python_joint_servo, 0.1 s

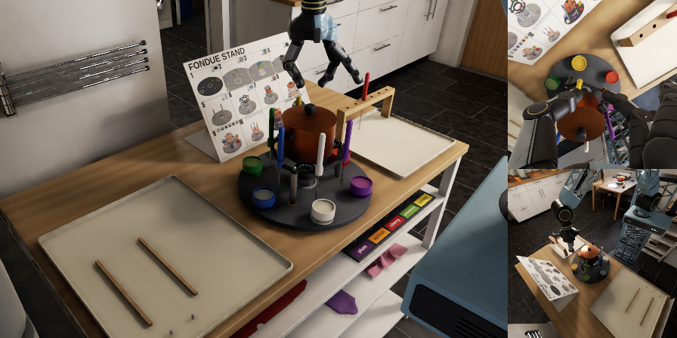R joints 20 33 -3 100 -2 48 114, 679 -267 260, -3 -4 -100, -71 -71 5, 33, tips 0 -29 176, 30 116 164, 0 27 178, -30 116 164. Torso joints 644. Camera 71 637 727, 55 -61 -57, -74 -67 0
arm.servo_j([0.351, 0.581, -0.050, 1.737, -0.030, 0.835, 1.985])
arm.gripper.move(0.033)
arm.move_thumb(0.000, -0.029, 0.176)
arm.move_index(0.030, 0.116, 0.164)
arm.move_middle(0.000, 0.027, 0.178)
arm.move_ring(-0.030, 0.116, 0.164)
torso.move(0.644)

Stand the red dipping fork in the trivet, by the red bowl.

arm.servo_j([0.406, 0.613, -0.091, 1.659, 0.010, 0.895, 2.071])
arm.gripper.move(0.034)
arm.move_thumb(0.000, -0.030, 0.175)
arm.move_index(0.030, 0.125, 0.158)
arm.move_ring(-0.030, 0.123, 0.158)
